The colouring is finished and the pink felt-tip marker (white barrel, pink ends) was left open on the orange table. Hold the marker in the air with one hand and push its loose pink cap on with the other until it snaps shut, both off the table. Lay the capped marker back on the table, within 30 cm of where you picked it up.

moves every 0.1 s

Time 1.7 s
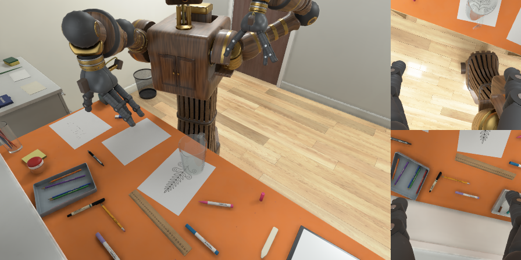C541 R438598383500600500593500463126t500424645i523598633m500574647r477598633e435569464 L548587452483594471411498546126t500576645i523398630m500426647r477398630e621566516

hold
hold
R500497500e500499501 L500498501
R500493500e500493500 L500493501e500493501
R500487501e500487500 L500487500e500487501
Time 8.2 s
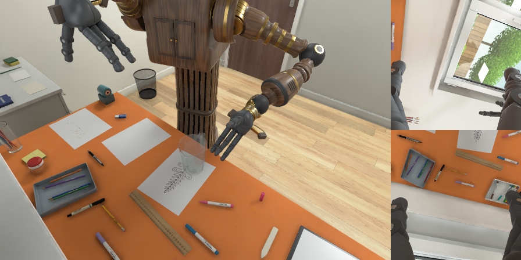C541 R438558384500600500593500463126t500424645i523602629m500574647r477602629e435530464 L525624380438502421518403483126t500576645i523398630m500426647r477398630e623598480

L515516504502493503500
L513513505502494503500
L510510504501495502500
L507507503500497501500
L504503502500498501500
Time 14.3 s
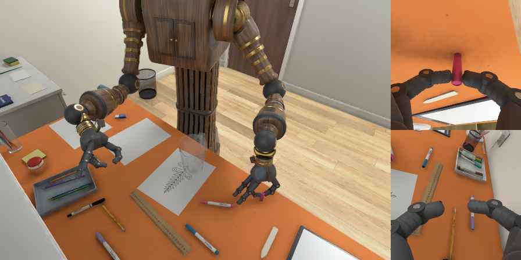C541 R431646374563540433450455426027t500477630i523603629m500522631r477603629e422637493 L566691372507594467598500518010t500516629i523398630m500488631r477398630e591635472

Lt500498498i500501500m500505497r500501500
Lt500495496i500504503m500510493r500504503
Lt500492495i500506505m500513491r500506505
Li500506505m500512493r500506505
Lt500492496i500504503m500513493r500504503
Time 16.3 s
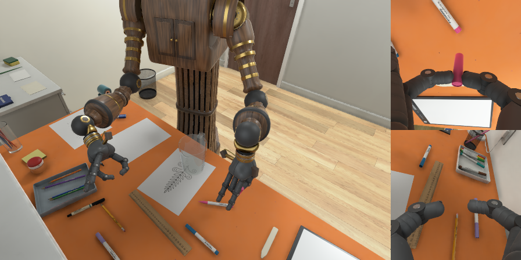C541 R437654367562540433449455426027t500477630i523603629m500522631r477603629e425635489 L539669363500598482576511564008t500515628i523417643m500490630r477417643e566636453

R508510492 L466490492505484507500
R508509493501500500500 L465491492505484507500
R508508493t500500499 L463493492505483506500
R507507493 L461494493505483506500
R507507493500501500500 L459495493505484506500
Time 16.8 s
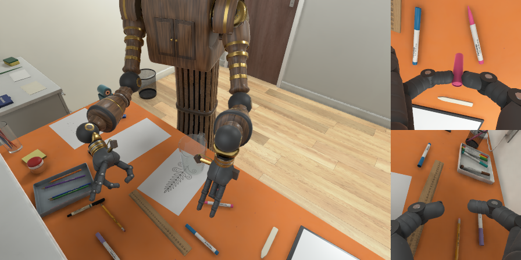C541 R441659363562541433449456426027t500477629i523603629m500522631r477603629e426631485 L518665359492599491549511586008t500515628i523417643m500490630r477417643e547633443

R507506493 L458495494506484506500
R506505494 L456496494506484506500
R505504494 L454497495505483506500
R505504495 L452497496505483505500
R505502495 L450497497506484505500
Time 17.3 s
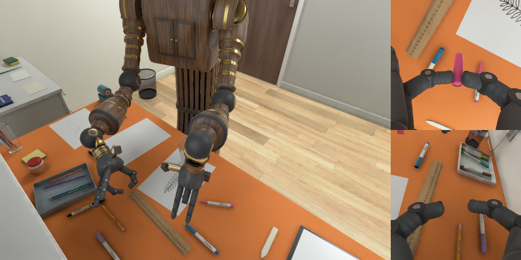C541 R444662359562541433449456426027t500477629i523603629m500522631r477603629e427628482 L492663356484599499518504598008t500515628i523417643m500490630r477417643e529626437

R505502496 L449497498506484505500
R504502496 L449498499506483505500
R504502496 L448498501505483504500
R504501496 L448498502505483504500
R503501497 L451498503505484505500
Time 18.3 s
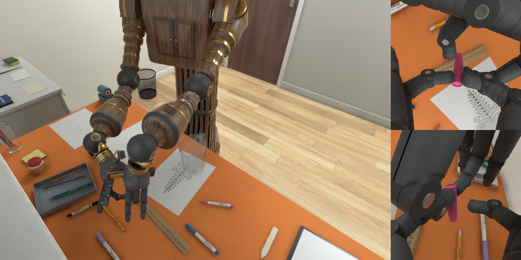C541 R447664356562541433449456426027t500477629i523603629m500522631r477603629e427624478 L449662357471596504472487595008t500515628i523417643m500490630r477417643e504606431

R501501499
hold
L500500501
hold
hold
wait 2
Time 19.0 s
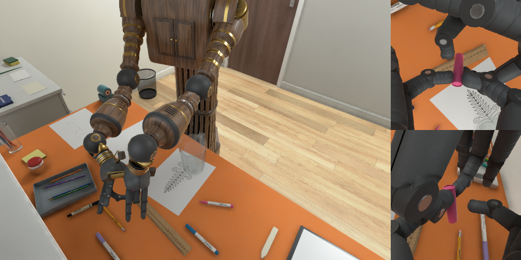C541 R448664355562541433449456426027t500477629i523603629m500522631r477603629e427623477 L449662357470595504472487595008t500515628i523417643m500490630r477417643e505607432

R501500503t500504500m500496500
R501500505t500505500m500495500
Rm500495500
R501499501t500503500m500495500
Rt500503500m500495500
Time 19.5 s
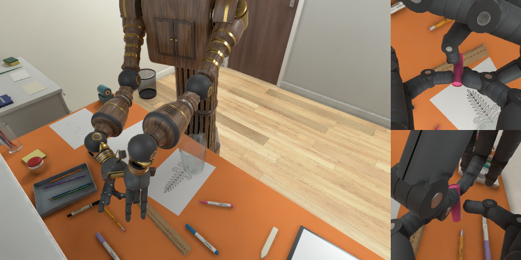C541 R448664357562541432449456426016t500481629i523603629m500516631r477603629e428625479 L449662357470595504472487595008t500515628i523417643m500490630r477417643e504607432

Rm500495500
Rt500503500m500495500 Lt500492497i500495497m500513491r500495497
Rt500504500m500495500
Rt500504500m500501500 L500499500
Rt500502498i500499501m500495497r500499501
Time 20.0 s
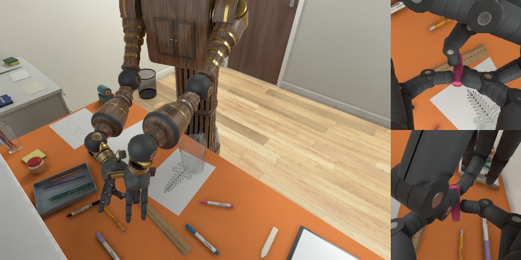C541 R448664357562541433449456426010t500485629i523603629m500513631r477603629e428625479 L449662357470595504472487595007t500515629i523412641m500490630r477412641e505607432

Rt500507495i500495504m500486491r500495504
Rt500511492i500494505m500477485r500494505
Rt500513491i500494505m500477483r500494505
Rt500514491i500494505m500477484r500494505
Rt500514492i500494505r500494505
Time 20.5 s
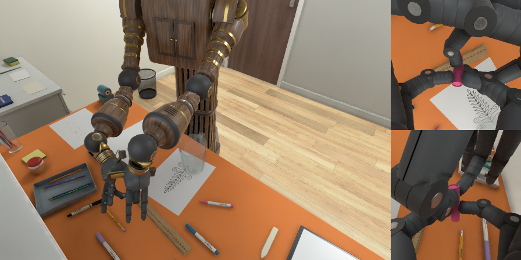C541 R448664356562541433449456426005t500486627i523595635m500510630r477595635e428625479 L449662357470595504472487595007t500515629i523412641m500490630r477412641e504607432

Ri500493505r500493505
Rt500513492i500493504r500493504
hold
Ri500494504r500494504 Lt500494497m500510494
Ri500493504r500493504 Lt500498499m500504498
Lt500501500m500499500
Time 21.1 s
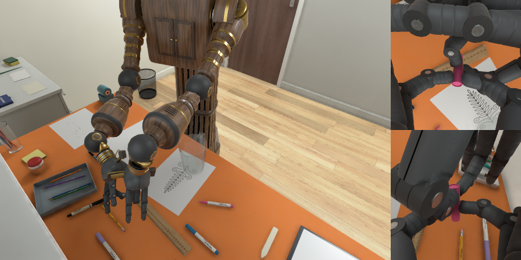C541 R448664356562541433448456426005t500487628i523585642m500510630r477585642e428625479 L449662357470595504472487595008t500516629i523412641m500490630r477412641e505607432

Ri500497501r500497501 Lt500502500m500498500
Ri500498501r500498501 Lt500503500m500497500
Ri500497501r500497501
hold
Lt500499500i500496497m500498500r500496497
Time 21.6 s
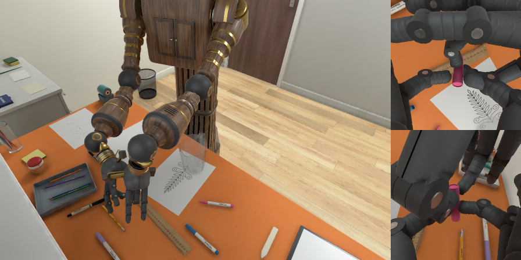C541 R448665357562541433449456426005t500487628i523579645m500510630r477579645e428625479 L449662357470595504472487595014t500519629i523412641m500487630r477412641e504607432

Lt500502500i500491493m500495500r500491493
L501497500t500505500i500492494m500492500r500492494
L503493500
L506488500i500489491r500489491
L511487501499501499500
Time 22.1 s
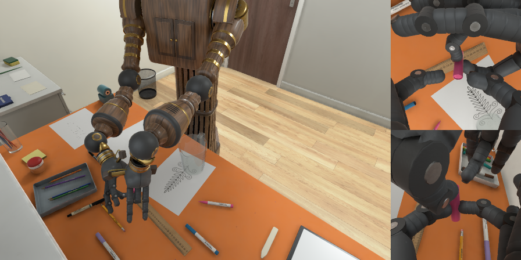C541 R448665356562541433449456426005t500487628i523578645m500510630r477578645e428625479 L451658357470595504472487595026t500523629i523403634m500479630r477403634e505608432

L520492502499503498500i500493494r500493494
L530501503499505497500
L540509504498507496500i500497497r500496497
L547515505497508494500i500496497
L549517506497508494500
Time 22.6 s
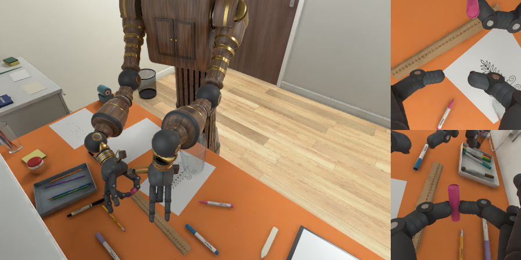C541 R448665356562541433449456426005t500487628i523578645m500510630r477578645e428625479 L472662359478598502482494598027t500524629i523399631m500479630r477398630e514619435

L548518507497508494500r500499499
L547519507497509494500i500499499
L547519507497509493500
L547520507497509493500
L546521508498509494500
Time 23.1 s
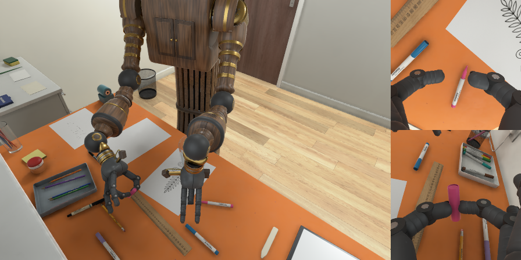C541 R448664356562541433449456426005t500487628i523578645m500510630r477578645e428625479 L499673363490600499499501600027t500524629i523397629m500479630r477397629e529631442

L545523508498508494500
L544525507499508494500
L541527507500508495500
L536525506501507496500
L526519505501505497500
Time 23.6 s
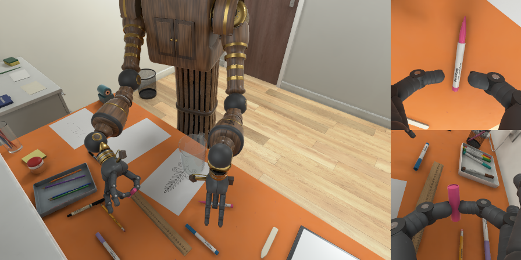C541 R448664356562541433449456426005t500487628i523578645m500510630r477578645e428625479 L521687366499600499514501599027t500524629i523397629m500479630r477397629e544638449

L517512503501503498500
L508506502
hold
hold
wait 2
L500504500
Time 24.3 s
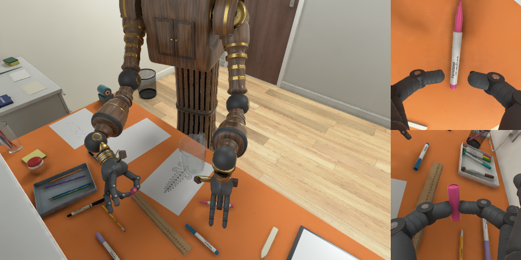C541 R448664356562541433449456426005t500487628i523578645m500510630r477578645e428625479 L524689367500600500516500599027t500524629i523397629m500479630r477397629e547638450

L500510500t500497499i500501501m500504499r500501501
L501516501t500497500i500501500m500502500r500500499
L501519500t500496499i500502502m500505499r500502501
L501517500t500499501i500499499m500500501r500499499
L500511501i500499499m500499501
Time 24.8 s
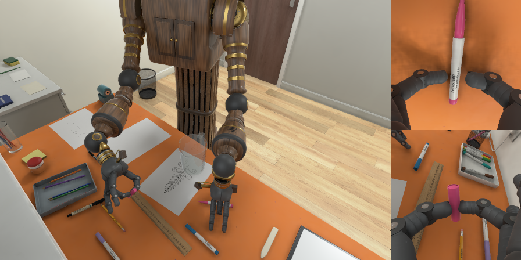C541 R448664356562541433449456426005t500487628i523578645m500510630r477578645e428625479 L525698367501600500516500599021t500521629i523398629m500482630r477398629e546639450

L500507501r500499500
L500504501i500498498
Li500502502
Li500502501
Li500501500
Li500499499
Lt500496500i500496496m500504500
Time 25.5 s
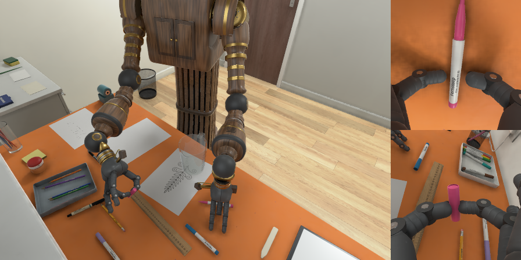C541 R448664357562541432449456427005t500487628i523578645m500510630r477578645e428625479 L524699367500600499516500599022t500521629i523401632m500481630r477398629e546639450

Lt500495500i500496497m500505500
hold
Lm500505500
L500502500t500497500m500504500
Lm500504501
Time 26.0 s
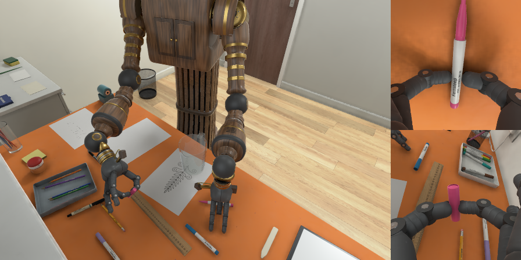C541 R448664357562541432449456427005t500487628i523578645m500510630r477578645e428625479 L524699367501600500516500599011t500516628i523397629m500488630r477398629e546639450

Lt500497501m500504501
Lt500499499i500501501m500504498
Lt500494496i500504503m500512493r500503502
Lt500488492i500506505m500519486r500506505
Lt500487492i500506505m500520486r500506505
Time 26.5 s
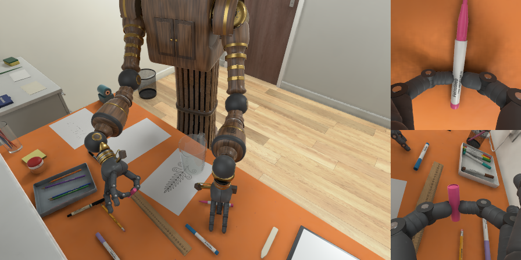C541 R448664357562541433449456426005t500487628i523578645m500510630r477578645e428625479 L524699367500600500516500599006t500514627i523399631m500491628r477399631e546639450

Lt500486492i500506505m500521486r500506505
Lt500486492i500506505m500520487r500506505
Li500506505r500506505
Li500506505r500506505
R500499500501500499500
R499497500502501497500 L501499502t500486491i500507505r500508506
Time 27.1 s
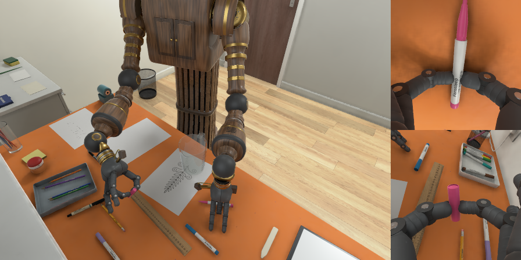C541 R448664357562540433448457426005t500487628i523578645m500510630r477578645e428625479 L524699367500600498516501599005t500514628i523402633m500491629r477402634e546639451

R497495499502502495500 L500496502i500508506r500509506
R495492499504503491500 L498490502501500500500
R494489498506504487500 L495484501500498501500i500507505r500507504
R493488498507505485500 L485478500499495504500i500506504r500507504
R493488499508505484500 L475474500498492506500r500507504
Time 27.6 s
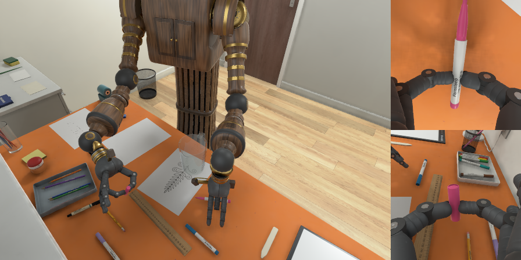C541 R445659356565534432435478427005t500487628i523578645m500510630r477578645e425624478 L520691367496600497510503599005t500514628i523412641m500491629r477414641e546639451

R493488499508505483500 L466472500497488507500r500507504
R492487498507505483500 L459472500497486509500
R492487498507505484500 L456472500496486510500r500504502
R493488498508505484500 L455473500496486511500
R494488498508505483500 L455474500497486511500
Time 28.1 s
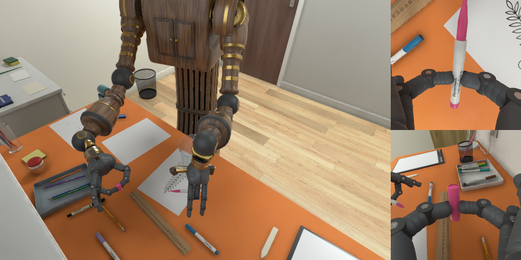C541 R441652354567523430427512433005t500487628i523578645m500510630r477578645e421623477 L496676367480597487483509598005t500514628i523413641m500491629r477420645e537640452

R493489498507504483500 L455475500498486511500
R492489498507504484500 L455475501498486512500i500501500m500520487r500502500
R492488497508505484500 L455476501499486512500
R494488497508505484500 L455477501499486512500i500502501r500501500
R494489497507504483500 L455477502499487512500i500504502
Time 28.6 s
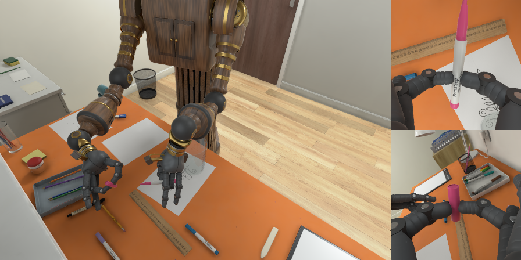C541 R437646353567512426430544444005t500487628i523578645m500510630r477578645e419622477 L470662367464591477455504589005t500514628i523415642m500491629r477423645e523639454

R493489497507504483500 L455477502499487512500
R492489497508505484500 L456479501499488511500
R492489497508505484500 L462485499499491509500i500503501
R493490497507504483500 L471491497500494507500
R493490496506504484500 L482496495
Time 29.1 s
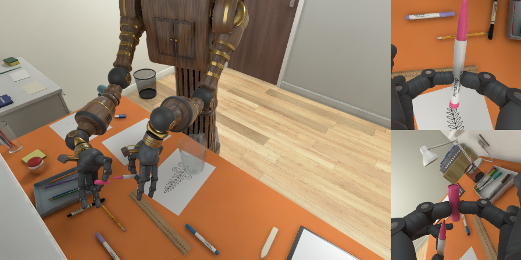C541 R433640351563502422445572457005t500487628i523578645m500510630r477578645e418622477 L449654366454583470440496580005t500514628i523420644m500491629r477422645e509636457

R494491496506504485500 L490500495i500502501
R496493497505503489500
R497495499503502493500 L499499500499500500500
hold
R500499500500500499500
